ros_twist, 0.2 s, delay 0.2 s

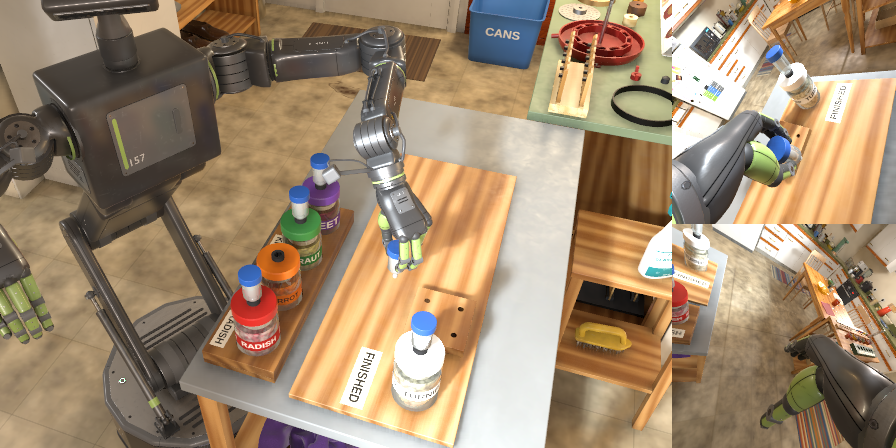R 360 -351 281, 0 0 -100, 100 0 0, 96, tips 15 -12 123, 21 106 124, 4 106 125, -13 107 122, -28 104 102. L 555 210 145, 0 1 -100, -98 18 0, 25, tips 15 -27 124, 24 -67 125, 6 -67 125, -10 -43 56, -22 -41 51. Base. Camera 1112 -414 991, -56 48 -68, 65 76 0

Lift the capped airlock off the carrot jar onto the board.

right_twist: {linear: {x: 0.000, y: 0.002, z: 0.001}, angular: {x: 0.00, y: 0.00, z: 0.00}}
right_gripper: {position: 0.096}
right_thumb: {thumb_x: 0.000, thumb_y: 0.000, thumb_z: 0.000}
right_index: {index_x: 0.000, index_y: 0.000, index_z: 0.000}
right_middle: {middle_x: 0.000, middle_y: 0.000, middle_z: 0.000}
right_ring: {ring_x: 0.000, ring_y: 0.000, ring_z: 0.000}
right_little: {little_x: 0.000, little_y: 0.000, little_z: 0.000}
left_twist: {linear: {x: 0.070, y: 0.070, z: -0.078}, angular: {x: 0.00, y: 0.00, z: 0.00}}
left_gripper: {position: 0.010}
left_thumb: {thumb_x: 0.000, thumb_y: 0.000, thumb_z: 0.000}
left_index: {index_x: 0.000, index_y: 0.000, index_z: 0.000}
left_middle: {middle_x: 0.000, middle_y: 0.000, middle_z: 0.000}
left_ring: {ring_x: 0.000, ring_y: 0.000, ring_z: 0.000}
left_little: {little_x: 0.000, little_y: 0.000, little_z: 0.000}
cmd_vel: {linear: {x: 0.000, y: 0.000}, angular: {z: 0.00}}
